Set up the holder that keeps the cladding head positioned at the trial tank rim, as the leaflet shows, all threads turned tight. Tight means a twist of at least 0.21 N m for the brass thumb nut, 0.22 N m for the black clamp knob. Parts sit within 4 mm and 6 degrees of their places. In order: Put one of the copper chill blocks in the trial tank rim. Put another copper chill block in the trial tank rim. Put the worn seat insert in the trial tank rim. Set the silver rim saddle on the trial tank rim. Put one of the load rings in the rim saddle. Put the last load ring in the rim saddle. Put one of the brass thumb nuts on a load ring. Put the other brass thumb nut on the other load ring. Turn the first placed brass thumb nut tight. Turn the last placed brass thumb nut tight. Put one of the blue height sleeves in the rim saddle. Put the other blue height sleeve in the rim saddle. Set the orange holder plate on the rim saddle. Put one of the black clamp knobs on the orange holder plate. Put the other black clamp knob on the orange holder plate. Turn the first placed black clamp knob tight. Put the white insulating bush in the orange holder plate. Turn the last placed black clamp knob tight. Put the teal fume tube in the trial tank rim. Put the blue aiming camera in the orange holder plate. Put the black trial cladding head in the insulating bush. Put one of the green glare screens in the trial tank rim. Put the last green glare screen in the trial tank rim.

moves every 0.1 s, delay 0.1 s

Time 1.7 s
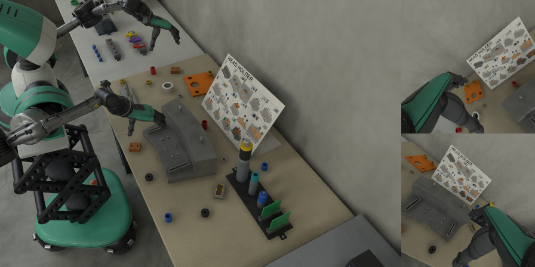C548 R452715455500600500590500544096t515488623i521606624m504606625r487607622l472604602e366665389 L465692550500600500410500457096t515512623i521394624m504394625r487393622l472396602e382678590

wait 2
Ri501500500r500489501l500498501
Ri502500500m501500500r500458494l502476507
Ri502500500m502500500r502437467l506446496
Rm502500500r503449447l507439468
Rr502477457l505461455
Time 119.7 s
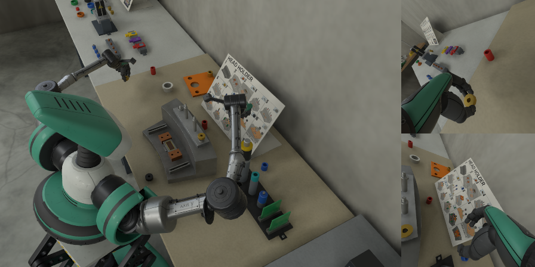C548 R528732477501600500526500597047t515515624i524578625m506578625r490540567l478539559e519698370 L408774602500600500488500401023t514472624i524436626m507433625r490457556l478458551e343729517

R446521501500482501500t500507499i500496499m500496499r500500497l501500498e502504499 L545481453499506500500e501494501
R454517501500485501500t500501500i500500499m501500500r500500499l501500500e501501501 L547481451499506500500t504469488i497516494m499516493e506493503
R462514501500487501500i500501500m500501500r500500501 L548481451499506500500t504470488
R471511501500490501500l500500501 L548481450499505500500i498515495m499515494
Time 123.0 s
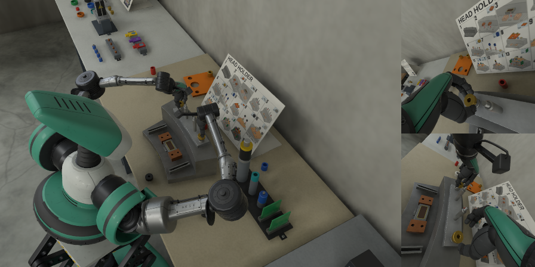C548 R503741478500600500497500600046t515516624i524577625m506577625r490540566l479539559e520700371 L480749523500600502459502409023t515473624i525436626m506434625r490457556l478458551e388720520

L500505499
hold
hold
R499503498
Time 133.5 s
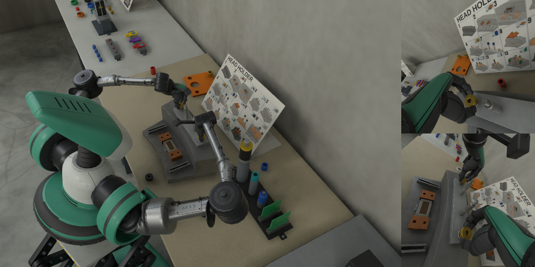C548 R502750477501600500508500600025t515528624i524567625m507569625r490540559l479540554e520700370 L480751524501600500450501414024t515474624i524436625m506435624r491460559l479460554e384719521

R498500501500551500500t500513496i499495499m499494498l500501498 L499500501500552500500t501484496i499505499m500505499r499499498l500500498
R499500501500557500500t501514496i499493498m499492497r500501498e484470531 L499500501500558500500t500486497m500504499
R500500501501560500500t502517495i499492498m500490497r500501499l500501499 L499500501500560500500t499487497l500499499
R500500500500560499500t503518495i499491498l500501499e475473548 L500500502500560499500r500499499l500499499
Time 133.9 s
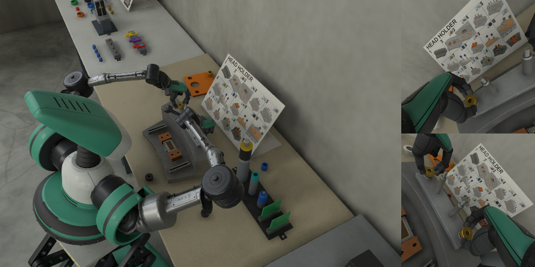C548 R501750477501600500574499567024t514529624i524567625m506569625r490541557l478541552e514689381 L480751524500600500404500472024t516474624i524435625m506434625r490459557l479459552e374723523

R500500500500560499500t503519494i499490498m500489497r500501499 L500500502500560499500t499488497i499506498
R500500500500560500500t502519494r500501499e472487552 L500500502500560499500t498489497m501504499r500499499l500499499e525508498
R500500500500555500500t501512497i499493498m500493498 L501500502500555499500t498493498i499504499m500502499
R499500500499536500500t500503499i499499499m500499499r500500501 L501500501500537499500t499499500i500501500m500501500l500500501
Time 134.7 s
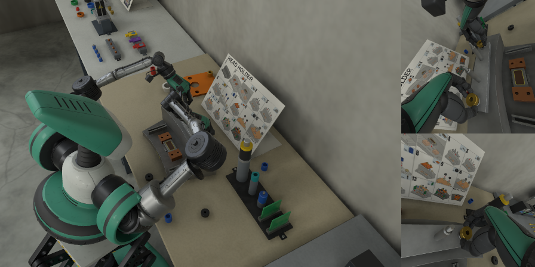C548 R502751478502600500599498510029t515527624i524570625m506571625r490541557l478542551e507684397 L480751524500600500406500533029t517476625i524432626m506432625r490459557l478459552e379726522

R500499498500440500500t499497500i500503500m500502500e525513448 L500499498500442499500t500504500i499495500m500496500r500500502l501500501
R500499499500440500500t500496500i500502500m500500499r500500502l500499502 L501499498499442499500t499502500i500495499r500500504l500500503
R501499499500441500500t500500501i500499500m500499500r500499506l501498508 L501499498499441499500t498497500i500502500m501500501r500501508l501502507
R501499499500443500500t500504500i500495500m500495500r500499509l501498508e518528461 L501499499500443499500t499494500i500505500m501504501r500500507
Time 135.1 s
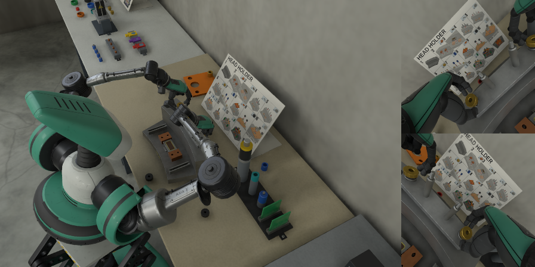C548 R501751477502600499561500579034t515523624i524572625m506572625r490541559l478540554e516692378 L480751524501600499411500455035t516478625i524428625m506429625r490460562l478460555e374721522

R501499500501446500500 L501499499500446500500t499494500m500505500
R501499501502452500500t500504500i500495500m500495500 L501499500500453500500t500498500i500501500m500501500e533488495
R501499500502468501500t501506499i499497499m500497499r500501500 L501500500500468501500t501491498i500503499m500502499r500500499
R501499500501490501500t501517495i499493498m500493497r500500497l500500498 L500499500500490501500t502484495i500506498m500505497r500500497l500500497
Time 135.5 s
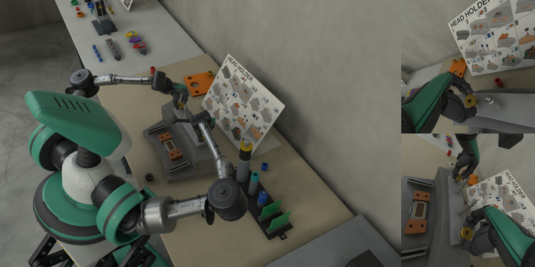C548 R502750477502600500502500600026t516527625i524568626m506569626r490540566l479539559e520701370 L480751524502600500455501411028t514476625i523433625m506432626r490460566l479461559e385717521

R500499500500518500500t501524492i498490497m500490496 L499500500500518501500t502480495i499508498m500508497l501500497
R499499501500539500500t500517495i499492498m500493498r500500497l501500497e491477509 L499500501500539501500t503481494r500500497
R499499501501551500500t500513496i499493498m499494498r500500497 L499500501500552501500t502480494i499507498m500508497r500500497l501499498
R499499501501555500500t500515495m499493497r500500497l501501498e483470531 L499500501500557500500l500500498e473510502
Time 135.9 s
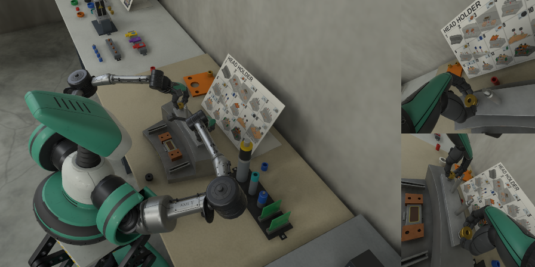C548 R501751477501600500543500590024t515529624i524568625m506569625r490540562l479539556e517694374 L480751523500600500422500437024t516473624i523435625m506433625r490460562l479461556e377720522

R500500501500558500500t501516495i499492498m500491497r500500497l500500498 L500500502500559500500t499482495r500500497l500500498
R500499501500559500500m500491497r500500497l500500498e476475548 L500500502500559499500r500500497l500500498
R500499500500559499500t501517495i499491498l500500498 L500500502500559499500
R500500500500560499500r500501497l500501498e472487551 L501500502500560499500i499507498m499506498r500499498l500499498
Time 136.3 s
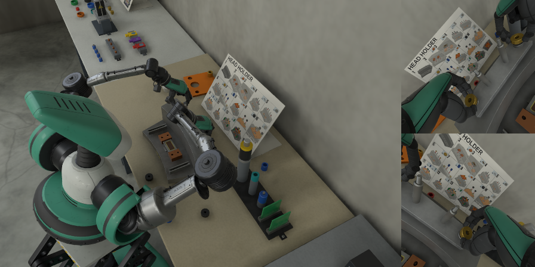C548 R501751477501600500595499532024t515529624i524568625m507569625r491540559l479540554e509685391 L480751524500600500401500512024t517473624i524435625m507433624r490460559l479460553e375724523

R500500500500555499500t500511497i499494499m500494498r500501499l500500499 L501499502500556499500t499489497i499505499m500504499
R500499499500536500500t500502500i499499500m500498500r500500501l500500501 L501499501500538499500t499498500i500502500m500501500r500500501l500500501
R500499498500510500500t500499500i500501500m500501500 L501500501500512499500t499501500i499500500m500499500
R500499498500477500500t500499500i500501500m500501500 L501500500500478500500t498502500i500499500m500499500
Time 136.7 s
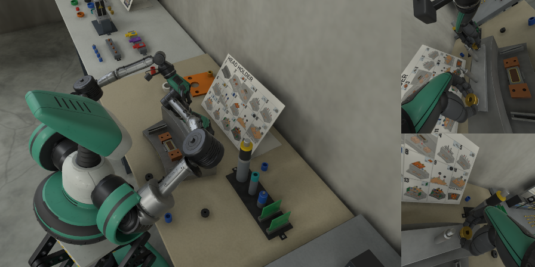C548 R502751477502600500598498481026t515528624i524569626m507570625r491540559l479540554e503684403 L480751524501600500419501559026t518474625i524433625m506433625r491460559l479460553e384726521

R499500499499453500500t500499500i500502500m500502500e519500463 L500499500500454500500t499502500m500498500e468493503
R500499499499442500500t499498500i500502500m500503500 L499498499499443500500t499502500i500499500m500497500
R500499498500440500500t499497500i500503500m500503500e526514448 L500498498499442499500t500503500i500498500
R500500498500440501500i500501500m500501500 L501500498499442499500
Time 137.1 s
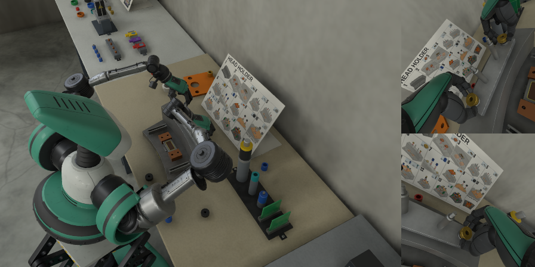C548 R501750477502600499588499548032t515525624i524571626m507573625r491540559l479540554e511686387 L480751524500600500400500493032t516477625i524431625m506430625r491460559l479460554e374723522

R501500499500440500500t500501500i499498500m500499500r499500506l500499505e522526452 L501500499499441499500t499498500i499501500m500500501r500500504l500501504e507485499
R501499500501442500500t500504500i499494500m500495500r499500507l500499506 L501499499500443500500t499494500i499505500m500504501r500500507l500501506
R500498500501444500500i500494500m500495500 L501499499500446500500i500505500
R501498500502452500500m500495500e510524483 L501499499500453500500t500498500i500501500m500501500
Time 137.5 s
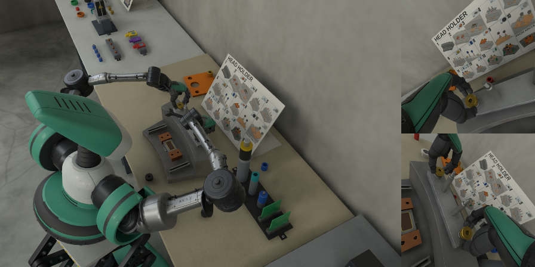C548 R501751477502600498528501596027t515527625i524568626m507570626r490540566l478539560e519697372 L480751524502600500434501425028t515476625i524434626m506433626r491460565l478461559e379718522

R501499500502467500500t500502499i500497499m500498499 L501499500500468500500t501491498i500502499m500502498r499500499l500499499
R501499500502489501500t501513497i499493498m499495498r500501498l501500498 L500500500500489501500t502484495i499505498m500506497r500500497l501500497
R500499500501516500500t501523493i498489497m499491497r500500497 L499500501500516501500t502482495i499506498m500507497l501499497e488501502
R499499500501537500500t500518495i498491498m500493498l501500497 L499500501500538501500t503481494i499506498r500500497l501499497
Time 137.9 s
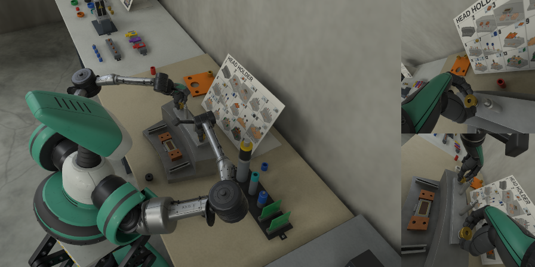C548 R502751477501600499510500600024t516528624i524567626m506568625r490540564l479539558e519699370 L480751524502600500449501414025t515474624i523435625m506433624r490460563l479461557e383717521

R499499501501549499500t500513496i498492498m500495498r500500497l501500497e488473518 L499499501500550501500t502480494i499507498m500508497r500500497
R499499501501554500500r500500497 L500500501500555501500t501479494i499508498l500500498
R500500501500557500500t501513496i499491497m500493497r500500497l501500498e480470540 L500499501500558500500t500478493i499510497m500510497r500500497l500500498
R500500500500559500500t501514496m500493498r500500497l500500498 L500500502500559500500l500500498
